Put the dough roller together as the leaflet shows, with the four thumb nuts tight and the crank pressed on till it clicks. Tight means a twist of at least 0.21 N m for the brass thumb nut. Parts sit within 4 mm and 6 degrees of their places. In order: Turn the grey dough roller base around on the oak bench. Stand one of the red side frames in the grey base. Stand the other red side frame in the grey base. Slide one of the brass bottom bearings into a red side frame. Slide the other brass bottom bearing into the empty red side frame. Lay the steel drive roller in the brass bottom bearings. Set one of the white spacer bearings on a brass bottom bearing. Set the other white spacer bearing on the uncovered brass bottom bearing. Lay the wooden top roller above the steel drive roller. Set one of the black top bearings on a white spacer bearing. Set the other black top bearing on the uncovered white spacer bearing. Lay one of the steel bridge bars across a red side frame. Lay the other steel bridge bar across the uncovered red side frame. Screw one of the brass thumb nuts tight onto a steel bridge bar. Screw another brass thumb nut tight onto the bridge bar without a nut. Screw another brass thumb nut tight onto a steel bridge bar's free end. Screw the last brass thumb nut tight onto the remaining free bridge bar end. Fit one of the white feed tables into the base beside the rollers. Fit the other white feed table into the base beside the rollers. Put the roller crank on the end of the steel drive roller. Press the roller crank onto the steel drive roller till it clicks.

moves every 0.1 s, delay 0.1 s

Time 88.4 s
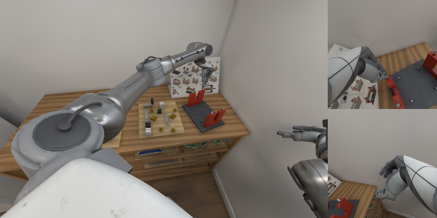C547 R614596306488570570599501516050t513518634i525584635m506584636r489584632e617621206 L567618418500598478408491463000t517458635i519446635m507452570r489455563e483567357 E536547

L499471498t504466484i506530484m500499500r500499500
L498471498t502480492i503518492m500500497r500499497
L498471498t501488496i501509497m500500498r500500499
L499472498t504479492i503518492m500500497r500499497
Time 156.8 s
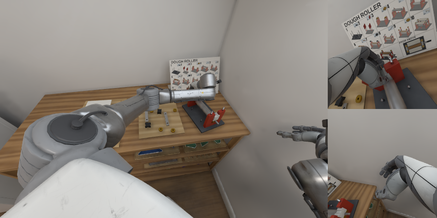C547 R614596306488570570599501516050t513518634i525584635m506584636r489584632e617621206 L557643415514599508538502408024t515469634i525429635m507429635r489432631e478595349 E536547

Lt498478493
Lt498478493
Lt498478493
Lt498478493
Lt498478493
Lt498478493
Lt498478493
Lt498479493
Lt498479493
Lt498478493
Lt498478493
Lt498478493
Lt498478493
Lt498478493
Lt498478493
Lt498478493
Lt498478493
Lt498478493
Lt498478493
Lt498478493
Lt498478493
L499499499t498486496i499508498m500505498r500503499
L499500499t500497500i500502500m500501500r500501500
Lt500501500i500499500m500499500r500499500
hold
Li500499500m500499500r500499500
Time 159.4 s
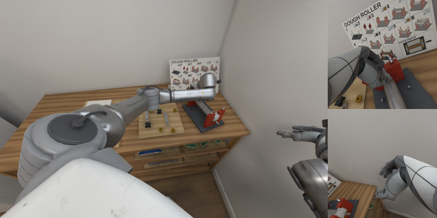C547 R614596306488570570599501516050t513518634i525584635m506584636r489584632e617621206 L557644415514599508538502408027t515472634i525428635m507428636r488431631e478595349 E536547

L499500499t500500499i500499500m500499500r500499500
L499497499t500503500i500496500m500496500r500496500
L499490499t499506500i500495500m500495500r500491500
L499480499t499504500
L499466499
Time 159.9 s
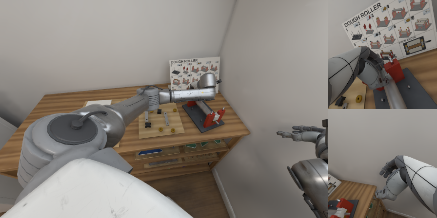C547 R614596306488570570599501516050t513518634i525584635m506584636r489584632e617621206 L557642415514599508538502408034t514475634i525424635m507424636r488426631e478595349 E536547

L499457499r500499500e500481509
L499456499e502478510
L499463499
L500479499
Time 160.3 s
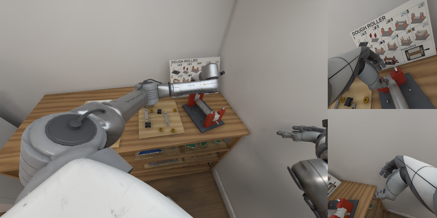C547 R614596306488570570599501516050t513518634i525584635m506584636r489584632e617621206 L557625415514599509538502408037t514477634i525423635m507423636r488422632e477587353 E536547

hold
hold
L485491494500501501500i500499500m500499500r500499500
L471482489t499504500i500495500m500495500r500496500
